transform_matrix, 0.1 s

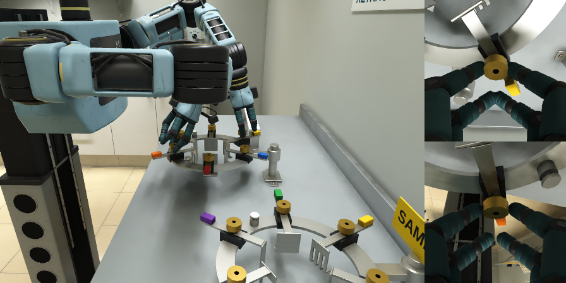R 244 12 140, -51 -23 -83, 36 -93 3, 27, tips 18 -21 130, 19 22 131, -19 9 127, -19 -9 127. L 467 125 135, 24 1 -97, -4 100 0, 18, tips 18 18 129, 19 -17 130, -19 -5 126, -19 5 126. Base. Camera 382 -721 452, -3 92 -39, 100 3 0
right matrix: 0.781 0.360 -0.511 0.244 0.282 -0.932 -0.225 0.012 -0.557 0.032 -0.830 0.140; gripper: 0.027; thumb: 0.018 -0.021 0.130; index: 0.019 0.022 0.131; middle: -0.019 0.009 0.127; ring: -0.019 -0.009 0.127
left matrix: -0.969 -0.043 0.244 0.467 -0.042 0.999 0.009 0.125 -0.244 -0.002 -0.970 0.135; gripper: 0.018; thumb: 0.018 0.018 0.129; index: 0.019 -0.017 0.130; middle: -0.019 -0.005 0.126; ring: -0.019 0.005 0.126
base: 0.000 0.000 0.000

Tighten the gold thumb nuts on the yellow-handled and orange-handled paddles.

right matrix: 0.781 0.360 -0.511 0.244 0.282 -0.932 -0.226 0.012 -0.557 0.032 -0.830 0.139; gripper: 0.035; thumb: 0.018 -0.026 0.131; index: 0.019 0.026 0.130; middle: -0.019 0.023 0.131; ring: -0.019 -0.023 0.130
left matrix: -0.969 -0.042 0.243 0.466 -0.041 0.999 0.011 0.125 -0.243 0.000 -0.970 0.136; gripper: 0.003; thumb: 0.018 -0.015 0.110; index: 0.019 0.030 0.094; middle: -0.019 0.028 0.098; ring: -0.019 -0.028 0.098
